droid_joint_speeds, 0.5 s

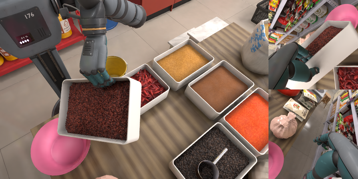R joints 100 52 -61 98 -106 98 -140, 492 -226 312, 0 0 -100, 100 0 0, 96, tips 15 -12 123, 21 106 124, 4 106 125, -13 107 122, -28 104 102. L joints 81 37 -44 113 74 -101 -1, 444 109 269, 25 26 -93, -52 85 9, 0, tips 17 -41 124, 22 -55 125, 5 -52 125, -12 -50 122, -26 -53 109. Torso joints 712. Camera 729 0 695, -41 32 -85, 59 81 2

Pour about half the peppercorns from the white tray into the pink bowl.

[0.01, -0.01, 0.00, -0.01, 0.00, 0.01, -0.01, 0.00, 0.000, 0.000, 0.000, 0.000, 0.000, 0.000, 0.000, 0.000, 0.000, 0.000, 0.000, 0.000, 0.000, 0.000, 0.000, 0.41, -0.20, -0.38, -0.11, 0.14, -0.02, 0.00, 1.00, 0.000, 0.000, 0.000, 0.000, 0.000, 0.000, 0.000, 0.000, 0.000, 0.000, 0.000, 0.000, 0.000, 0.000, 0.000, -0.005]
